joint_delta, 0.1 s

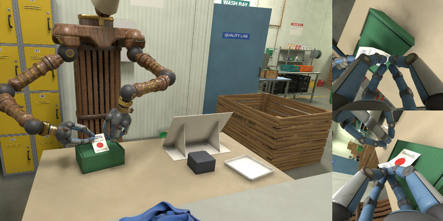R joints 83 60 -109 101 133 -56 105, 580 -212 154, 13 94 -30, -31 -26 -92, 0, tips 0 -10 179, 12 0 178, 0 9 178, -12 -1 179. L joints 12 75 -88 75 95 -85 -37, 661 -118 167, -29 -21 -93, 10 96 -25, 14, tips 0 17 179, 16 0 179, 0 -17 179, -16 0 179. Torso joints 377. Base. Camera 1773 -440 682, -83 48 -29, 49 87 5

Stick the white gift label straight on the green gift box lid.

R485512492487510493541500t500511493i490502495m497480487r520499488 L490496501490496504500501t500500500i500500500m500500500r500500500 B500500500
